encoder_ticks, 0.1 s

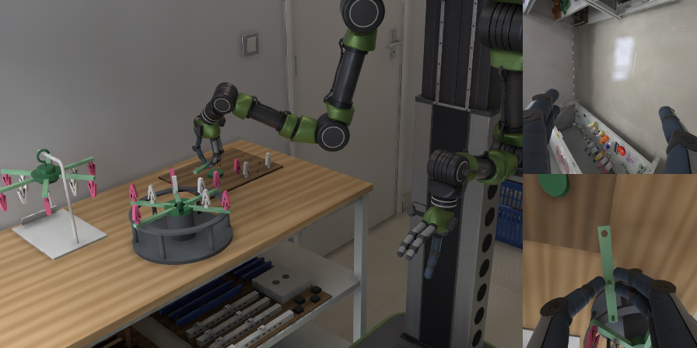R joints 47 7 109 -18 -78 -153, 387 -595 149, 4 -3 -100, -25 97 -4, 10, tips 0 -14 146, 12 13 146, -12 13 147. L joints 0 -20 130 0 -105 0, 431 220 124, 71 1 -71, -71 0 -71, 126, tips 0 75 145, 12 -74 147, -12 -74 147. Torso joints 695. Base. Camera 1574 922 955, -62 -67 -41, -71 70 -5
2580,2132,3291,1842,1160,306,10,0,-14,146,12,13,146,-12,13,147,2045,1821,3525,2045,856,2053,126,0,75,145,12,-74,147,-12,-74,147,695,0,0,2048

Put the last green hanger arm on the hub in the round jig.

2497,2167,3350,1862,1095,264,0,0,-8,144,12,8,145,-12,7,145,2046,1821,3525,2046,856,2052,126,0,75,145,12,-74,147,-12,-74,147,695,0,0,2048
